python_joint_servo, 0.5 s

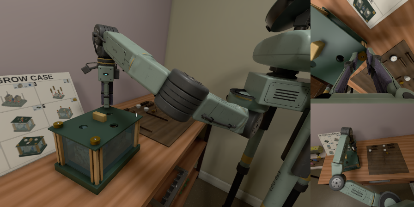R joints -57 108 74 84 73 107 -64, 744 115 179, 0 0 -100, 54 -84 0, 22. Torso joints 616. Base. Camera 401 585 395, 27 -90 -34, -94 -32 11
arm.servo_j([-1.000, 1.893, 1.287, 1.462, 1.267, 1.873, -1.123])
arm.gripper.move(0.022)
torso.move(0.616)
base.move(0.000, 0.000, 0.000)

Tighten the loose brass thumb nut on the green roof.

arm.servo_j([-0.995, 1.898, 1.293, 1.454, 1.263, 1.872, -0.083])
arm.gripper.move(0.016)
